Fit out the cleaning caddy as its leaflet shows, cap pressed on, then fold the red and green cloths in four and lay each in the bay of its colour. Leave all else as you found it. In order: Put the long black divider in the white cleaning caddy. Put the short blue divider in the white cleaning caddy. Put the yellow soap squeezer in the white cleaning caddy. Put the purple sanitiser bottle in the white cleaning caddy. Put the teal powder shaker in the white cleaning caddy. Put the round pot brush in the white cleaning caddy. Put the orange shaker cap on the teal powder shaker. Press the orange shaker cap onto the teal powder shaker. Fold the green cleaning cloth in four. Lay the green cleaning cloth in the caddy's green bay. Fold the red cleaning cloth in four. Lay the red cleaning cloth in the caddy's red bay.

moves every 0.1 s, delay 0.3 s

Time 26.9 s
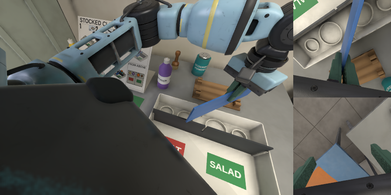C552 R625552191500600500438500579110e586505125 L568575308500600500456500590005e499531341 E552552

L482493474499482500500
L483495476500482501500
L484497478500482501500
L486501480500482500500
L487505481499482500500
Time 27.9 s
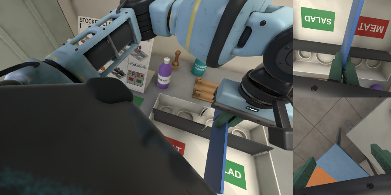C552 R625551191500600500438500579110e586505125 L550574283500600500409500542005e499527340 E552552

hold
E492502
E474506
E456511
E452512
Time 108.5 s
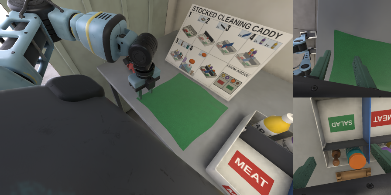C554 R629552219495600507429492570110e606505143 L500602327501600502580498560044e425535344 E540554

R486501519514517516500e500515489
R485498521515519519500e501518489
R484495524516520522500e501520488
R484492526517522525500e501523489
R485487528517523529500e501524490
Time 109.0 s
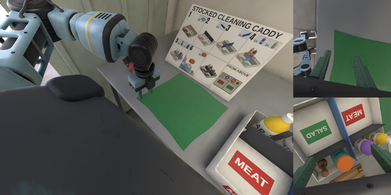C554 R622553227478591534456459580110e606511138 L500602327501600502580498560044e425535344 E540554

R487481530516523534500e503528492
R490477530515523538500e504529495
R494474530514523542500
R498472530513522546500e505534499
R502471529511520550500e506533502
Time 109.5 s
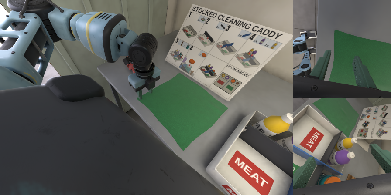C554 R614546242459557571521430568110e607523133 L500602327501600502580498560044e425535344 E540554

R506472528509517553500e507532507
R510476528506514557500e509531512
R513482528504511560500e509529515
R512488530501508562500e510529520
R510498533498505563500e511527525
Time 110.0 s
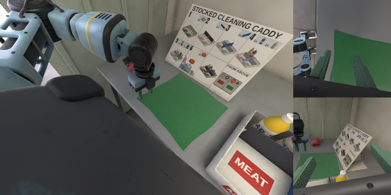C554 R615531258464502593591476535110e609540134 L500602327501600502580498560044e425535344 E540554

R506507536495502563500e511524528
R498517538492499563500
R488525540488498562500
R477534541483496560500
R465540540479495557500
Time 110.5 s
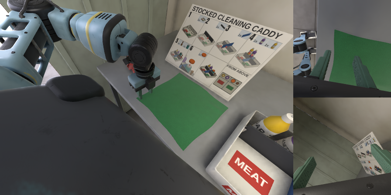C554 R620530276491477597558578524110e615555145 L500602327501600502580498560044e425535344 E540554

R453546537475495554500e510506542
R441549532471495549500e508503548
R435543529472494539500e507497551
R430535525474492528500e504492555
R430532520475491521500e501488555
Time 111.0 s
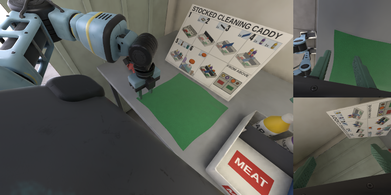C554 R602550297494509599455589489110e621561166 L500602327501600502580498560044e425535344 E540554

R431531512474492516500e498484553
R434531504473493512500e495480552
R439531496473494508500e492477549
R447531489472496504500e489476546
R454530483473498500500e487474542
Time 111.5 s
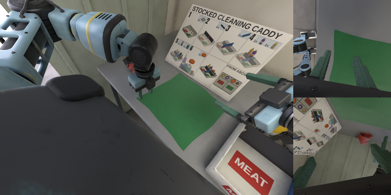C554 R565570308468547582427544447110e622557195 L500603327501600502580498560044e425535344 E540554

R462530479475499496500e485473538
R471528477476500494500e483473535
R479526476477501492500e482473532
R486524476479502491500e482476528
R492520477482503490500e480476525
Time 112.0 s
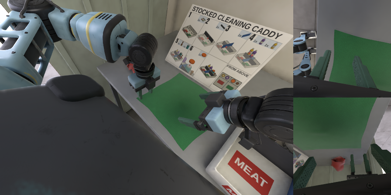C554 R539587300464579549429511431110e616544219 L500603327501600502580498560044e425535344 E540554

R497517478484503489500e480477522
R501514479486504489500e482480518
R503513481487504489500e485485515
R504508484490504490500e486485513
R505507487492503491500e487486510
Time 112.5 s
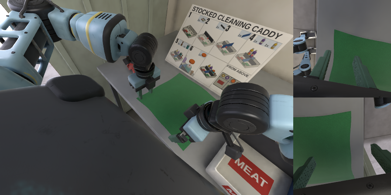C554 R533598288482596519426499433110e606530233 L500602327501600502580498560044e425535344 E540554

R505505489493503493500e490488507
R504504492495502494500e492493506
R503502494496501496500e494494504
R501501497498501498500
R501501499
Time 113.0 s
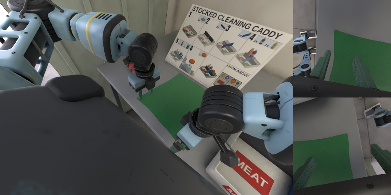C554 R536602280498600504421501439110e598523239 L500602327501600502580498560044e425535344 E540554

hold
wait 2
R500499500500500499460 L498502502500499500500
R500499500500500499460 L497503503
R500499500500500500460 L498502502499499499500
R500500500500500500460
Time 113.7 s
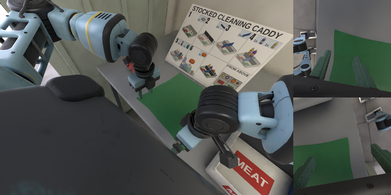C554 R536603279501600501420502439110e597521241 L500602327501600502580498560044e425535344 E540554

R500500500500500500467 L500500500500500500500
hold
hold
hold
R498510502500499500500 L498510501
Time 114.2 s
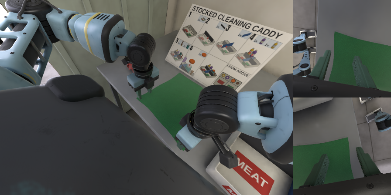C554 R536602279502600501420503439044e596521241 L499603328502600501580498561044e424536343 E540554

R497520504 L496520501500499500500
R496524504500499500500 L495525501
R496523504500499501500 L496523501500499500500
R498518502 L498517501
R500512501 L499512501
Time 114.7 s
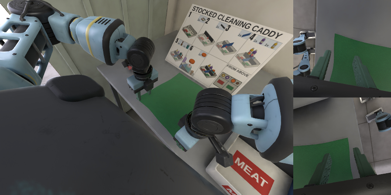C554 R535608280502600501421503439044e595525243 L498609328502600501579498561044e423539343 E540554

R500506500 L500506500
hold
hold
R501503500500500500490 L501503500500500500490
R502503501500500500480 L502503501500500500480
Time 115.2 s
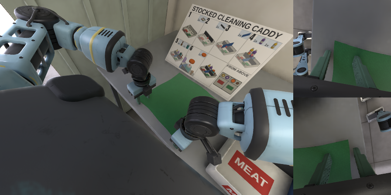C554 R535614281502600502421502438045e595529245 L497615329502600502579497562044e423541344 E540554

R502503502 L503503502500500499500
R502503502500500500490 L502503502501500499490
R503503502501500499500 L502503502501500499490
R503503501501500498492 L502503502501500498490
R503503502502500497492 L502503502501500497493
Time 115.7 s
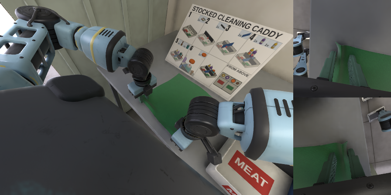C554 R536614282502600502421503438018e595529245 L498615330503600503579496562021e423541344 E540554

R502503501502500497500e495495503 L502503502502500497494
R502503501502500497500 L502503502502500498500
R503503502 L501503501502500498500
R503503502501500499500 L501503501
hold
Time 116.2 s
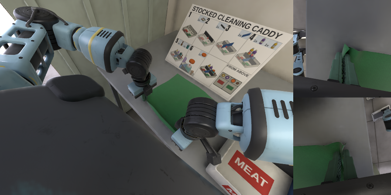C554 R537614283507600506422509438007e593527246 L499615330507600506578491561003e423541344 E540554

R503503502500500499495
hold
hold
hold
L501501501
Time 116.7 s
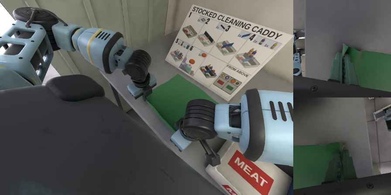C554 R537614283508599506422510438003e593527246 L499615330508599507578489561003e422542343 E540554

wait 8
L501501501500500500505
L501502501
L501503501500500500495
hold
hold
hold
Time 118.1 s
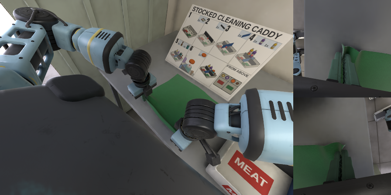C554 R537614283508599507422510438003e593527246 L499615331508599507578489561006e422542343 E540554

hold
hold
R497498497 L496497497
R492494493 L491493493
R493493494 L493493494
hold
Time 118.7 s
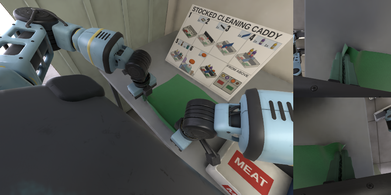C554 R537614283508599507422510438003e593527246 L499615330508599507578489561002e422542343 E540554

hold
L500500501
hold
hold
hold
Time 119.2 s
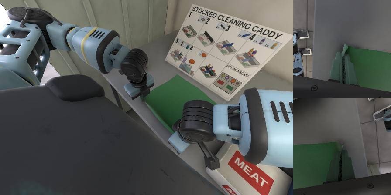C554 R534612281508599507422511438003e592525246 L497613328509599507578489561002e419541342 E540554

hold
R505489503498498502500 L505489503498498503500
R510478506496497505500 L510479506495496505500
R517474510495496506500 L515474510495496506500
R521475513495496505500 L519475513496496505500
R525476516 L523476516497498503500
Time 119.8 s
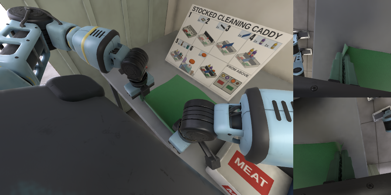C554 R535611281507600506423509437003e593525245 L497611329507600506578491562002e420540343 E540554

R528479518e508490489 L526478518e523487504
R531482521 L529481520
R534486522 L531486522
R535493522 L532493523
R535500523 L532500523
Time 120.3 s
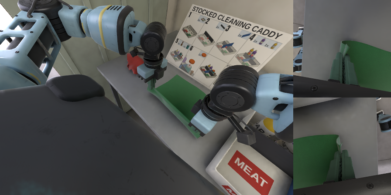C554 R547597289500600500426500433003e600521237 L508598336500600499575500566002e432534345 E540554

R535508523e502509502 L532508523e532503500
R536514523e501512504 L532514523e532503498
R533518521e499514504 L529517522
R529520518 L526519520
R525522515 L522522517501499500500
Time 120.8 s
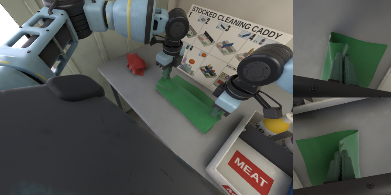C554 R568595303500600500425500433003e602525236 L527596349500600499575501566002e453534346 E540554

R521522513 L519522515
R519523512 L515523513
R516522510500500500512 L513522512501500500512
R513517508 L510517510
R510510508500500499520 L509510508501500500522
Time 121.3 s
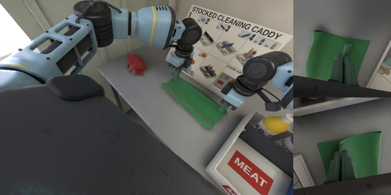C554 R581605311500600500425500433003e601533239 L540605358500600499574501567002e465539344 E540554

R507505507 L508504507
R507502507 L508503506
R509502509 L510503508
R511503511 L512503510
R513503512 L513502512
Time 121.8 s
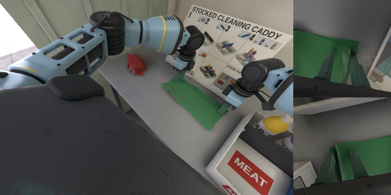C554 R588612315500600500425500433030e599539242 L545613363500600500574500567030e473544341 E540554

R513501512 L513501512
R508500508 L509500507
L503500502
hold
hold
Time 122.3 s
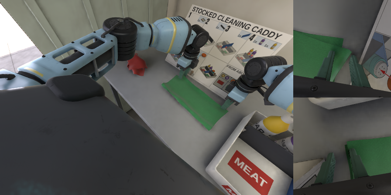C554 R594613321501600500425500433030e594543246 L552614369500600500574500567030e483546337 E540554

R497488497500501500500e504486496 L496487497500501500500
R494477494500502500503e509480493 L492475494500503500500e483482508
R494478494501508500500e508484494 L488474494500509500500
R496488496501515501500 L485481496500515500500
R497494497500519501500 L484488498500518500500
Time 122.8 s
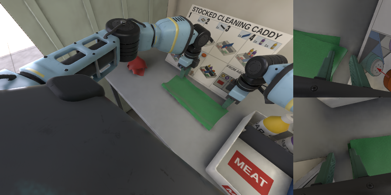C554 R594611321501600500425500434030e594541246 L552612368500600500575500566030e482545337 E540554

R497494498500519501504 L483491500500519500500
R496494497500518500500 L483494500499519500500
R496494496500518500500 L483496501499519501503
R496496496500519500500 L483498501500519501500
R496497496501519501504e503492496 L483498501500518500500e483495505
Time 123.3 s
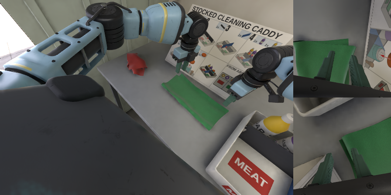C554 R591604319500600501410500456037e597535243 L544602366500600501590499544030e471539342 E540554

R496497496501518501500 L481498502500518500500
R496496495500518501500 L479499502500519501500
R495498495500518501500 L478500502500519501500
R495498495500518501503 L478500503500519500500
R495499495500518501500 L478500503500519500500
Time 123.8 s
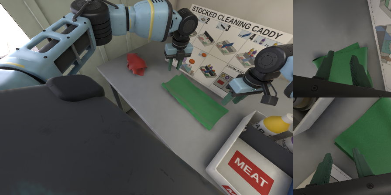C554 R589601317499600502401499489041e599532241 L534600367500600500599500510033e461537344 E540554

R494500494500519501500 L478500502500519501500
R494501494500519501500e502495498 L478500502500519501500
R495501494500518501503e502494497 L478500503500518500500
R494501494500518501500e502493496 L477500503500518500500
R494501493500519500500e502496498 L477501503500519501503
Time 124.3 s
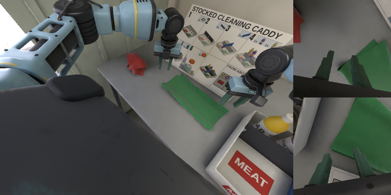C554 R586600314498600503403497524044e601530239 L522600368499600501597501474033e450537346 E540554

R494501493499519500500e502497497 L478501503500519501500
R494501494500518501503e503496495 L478500502500519500500
R494501494500518501500e502494496 L478500502500519500500
R494501493500518501500 L478500503500519501500
R494501494500518501500 L478500503499519501500
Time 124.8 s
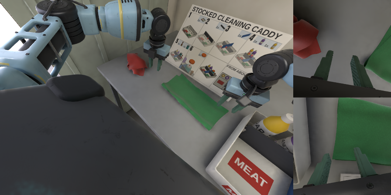C554 R583601311498600503417496556047e602527237 L510600370499600502581502442036e438538346 E540554

R495501494500517501500 L480499503500517500500
R497501496500511500500 L487500501500510500500
R498500499500504500500
hold
hold
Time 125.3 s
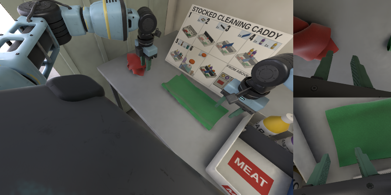C554 R580602308497600505440495580050e603525235 L498600371499600502556502417036e427538344 E540554

R497511498500498500500
R494522496500497501500
R494527495e500511503
R495523497500498500500
R497518498
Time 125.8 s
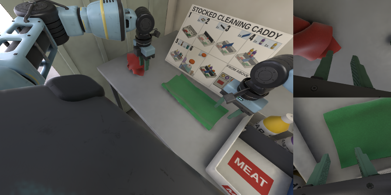C554 R579603307497600505443494582050e604526235 L497600371499600502554502416036e426538344 E540554

R499513499
R500507500
R500505500
hold
hold
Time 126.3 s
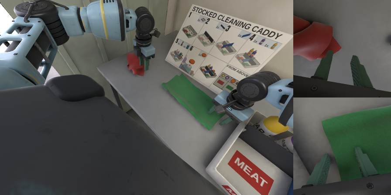C554 R577614306497600504440495580050e603531236 L497600371499600502554502416036e426538344 E540554

R498505502501500502489
R496504505502500502477
R494504508504499503500
R493504509503499503490
R492504509503500503490
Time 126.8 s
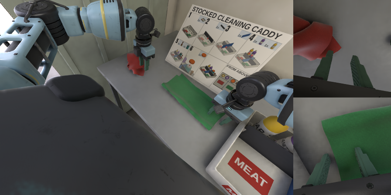C554 R577614306497600504441495580037e603531237 L497600371499600502554502416036e426538345 E540554

R492504509503500503490
R493504508502499502490
R495503506501499502494
R495503505501499502494
R498503503501500501500
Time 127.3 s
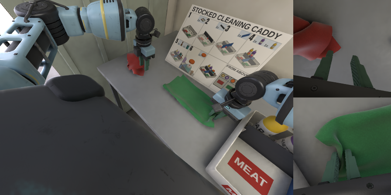C554 R575614309495600508441491580013e603532237 L497600371499600502554502416036e426538344 E540554

L500500500
R499503500500500500500
R500503500500500500490
hold
hold
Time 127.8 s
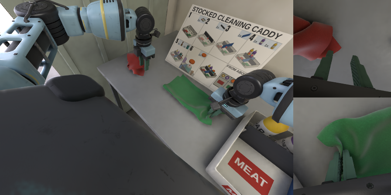C554 R574614310493599509441489580006e602533238 L497600371499600502554502416036e426538344 E540554

R501490499
R501477497e502484495
R499471491499500499500e503478492 Le501495500
R496472483498499499500e505478489
R492475474498498499500 L500499500500501500500
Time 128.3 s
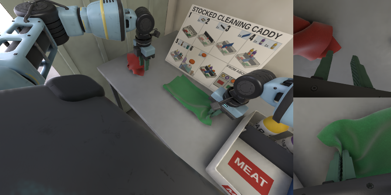C554 R574613310493599509441489580004e602532237 L497600371499600502554502416036e426538344 E540554

R489477468498498498500 L500501500
R487479464497498498500
R487478463496498498500e504477482
R487478462496498498500
R488478462496498498500
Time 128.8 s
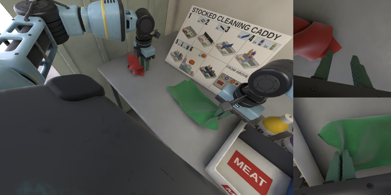C554 R570599300495600507439491578004e606521231 L497601371499600501553502416036e426537344 E540554

R493480463497498498500
R499484463497498498500
R508488462e509488470
R516491462
R525495461
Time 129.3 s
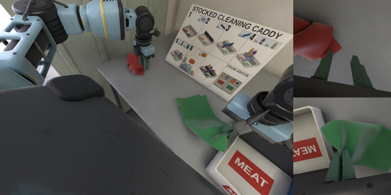C554 R564587279499600502436498576004e608509219 L497600371499600502554502416036e426537344 E540554

R531499460
R533500462
R534500463e514522447
R536500464e510523445
R537500465e505522445
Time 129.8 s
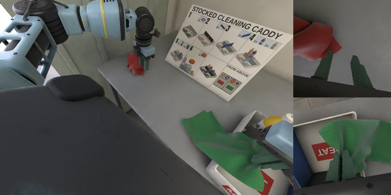C554 R574583258499600500435499576004e616508197 L497600371499600502554502416036e426537344 E540554

R538500466e501527449
R538500466
R539500467
R539500467
R538500466
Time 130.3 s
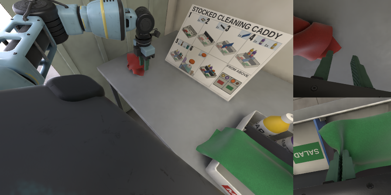C554 R594583239499600500435499576004e621521167 L497600371499600502553502416036e426537344 E540554

R537500466
R534500467
R532501467
R530501468
R529501468
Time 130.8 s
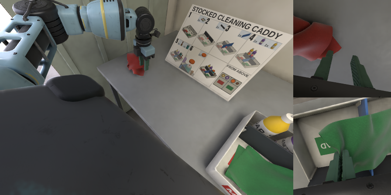C554 R616583218499600500435499576004e613536140 L497600371499600502554502416036e426537344 E540554

R526501470
R524502472
R521501476
R519500479
R517500481
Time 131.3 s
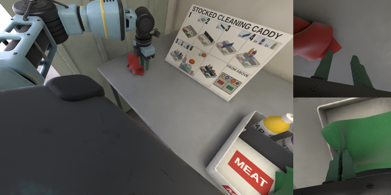C554 R630584202499600500435499576004e607542130 L497600371499600502554502416036e426537344 E540554

R516501481
R516501481
R515500483
R509499490
R503500497
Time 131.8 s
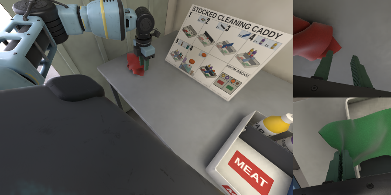C554 R640584190500600500435500576004e603545125 L497600371499600502554502416036e426537344 E540554

hold
R500500500
hold
R498500503
R490500515
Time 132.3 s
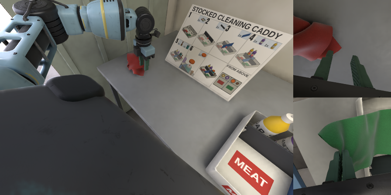C554 R644584186500600500435500576004e601546124 L497600371499600502554502416036e426537344 E540554

R482500526
R479500531
R479502531
R478506530
R478510528
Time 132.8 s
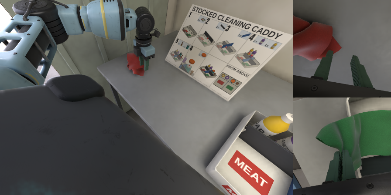C554 R639584193500600500435500576004e603544126 L497600371499600502554502416036e426537344 E540554

R479515526
R479520525
R481523522
R484523519
R487524515
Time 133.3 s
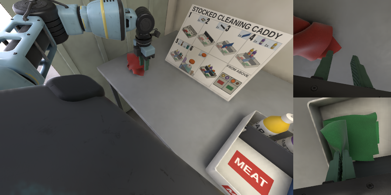C554 R628590209500600499435501576004e609540134 L497600371499600502554502416036e426537344 E540554

R489525512
R491526510
R492524508500500500510e507499511
R493515507e505497509
R494506507501500500511
